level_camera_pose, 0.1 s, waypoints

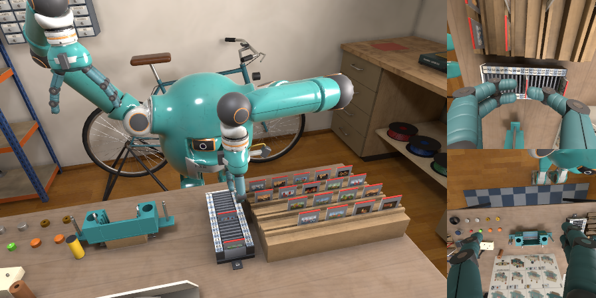R -359 273 648, 0 100 0, 99 0 17, 126, tips 0 -75 146, 12 74 147, -12 74 147. L 4 490 533, -1 100 0, 16 0 -99, 14, tips 0 16 129, 12 -15 131, -12 -15 131. Base. Camera 598, -3 55 83, 100 6 0
R410568412500600500599500517126t500500500i500500500m500500500 L501623383499600500516500401014t500500500i500500500m500500500 B500500500

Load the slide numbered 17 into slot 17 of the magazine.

L512622389499600500516500401014
